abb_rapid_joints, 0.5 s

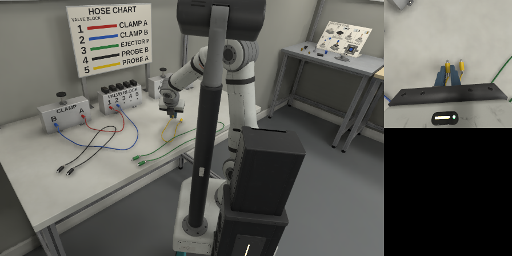R joints -50 9 123 -44 36 86, 429 302 898, 51 -2 -86, -4 -100 0, 11. Torso joints 353. Base. Camera -629 168 1513, 84 3 -54, 8 -99 7
MoveAbsJ [-50.1,9.0,123.5,-43.6,35.6,85.7], vmax, fine, tool0;
g_MoveTo 11.3;
Set_torso [353.0];
Set_base [0.0,0.0,0.0];

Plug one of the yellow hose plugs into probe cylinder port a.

MoveAbsJ [-55.5,-5.3,121.4,-32.0,46.3,66.7], vmax, fine, tool0;
g_MoveTo 0.0;
